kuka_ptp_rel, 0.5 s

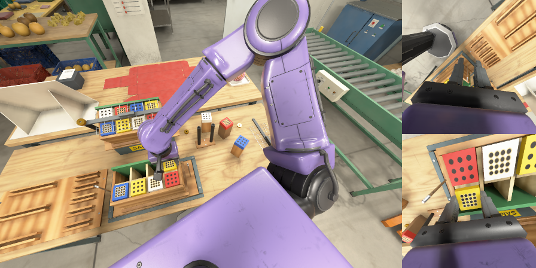R joints 134 13 51 123 -44 -57 115, 347 -28 149, 0 0 -100, 28 96 0, 51. L joints 129 99 84 131 2 -163 41, 309 384 323, 0 0 -100, 94 35 0, 26. Torso joints 770. Base. Head -31 57. Camera 110 -36 665, 47 -28 -83, -51 -86 0

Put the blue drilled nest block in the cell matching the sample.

R: PTP_REL {A1 0.32, A2 -0.15, A3 0.11, A4 0.07, A5 0.21, A6 -0.17, A7 0.22}
R: GRIP(65.5)
L: PTP_REL {A1 -0.14, A2 0.17, A3 0.30, A4 0.15, A5 0.33, A6 -0.26, A7 0.25}
